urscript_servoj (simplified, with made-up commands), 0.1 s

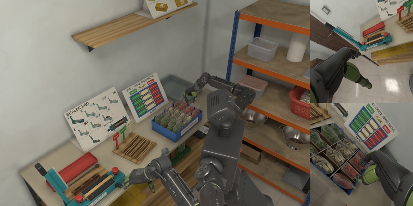R joints 110 111 -99 107 85 -69 4, 328 -550 172, -8 3 -100, 99 -12 -9, 34, tips 15 22 124, 24 71 125, 6 71 125, -10 40 66, -21 39 59. L joints 50 113 -15 131 107 -75 33, 306 359 345, 0 0 -100, -100 0 0, 96, tips 15 12 123, 21 -106 124, 4 -106 125, -13 -107 122, -28 -104 102. Torso joints 397. Base. Camera -59 1019 1361, 31 -74 -60, -93 -37 -4
right: servoj([1.9137, 1.9289, -1.7312, 1.8698, 1.4909, -1.2003, 0.0704])
right: rq_move(165)
right: set_thumb([0.015, 0.022, 0.124])
right: set_index([0.024, 0.071, 0.125])
right: set_middle([0.006, 0.071, 0.125])
right: set_ring([-0.010, 0.040, 0.066])
right: set_little([-0.021, 0.039, 0.059])
left: servoj([0.8711, 1.9657, -0.2574, 2.2824, 1.8607, -1.3127, 0.5789])
left: rq_move(0)
left: set_thumb([0.015, 0.012, 0.123])
left: set_index([0.021, -0.106, 0.124])
left: set_middle([0.004, -0.106, 0.125])
left: set_ring([-0.013, -0.107, 0.122])
left: set_little([-0.028, -0.104, 0.102])
set_torso([0.397])
set_base([0.000, 0.000, 0.0000])

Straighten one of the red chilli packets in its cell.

right: servoj([1.9023, 1.8461, -1.7584, 1.7761, 1.4912, -1.1176, 0.0480])
right: set_index([0.024, 0.072, 0.125])
right: set_middle([0.006, 0.072, 0.125])
right: set_little([-0.021, 0.040, 0.059])
left: servoj([0.8723, 1.9663, -0.2583, 2.2826, 1.8612, -1.3128, 0.5784])
set_base([0.000, 0.000, -0.0001])
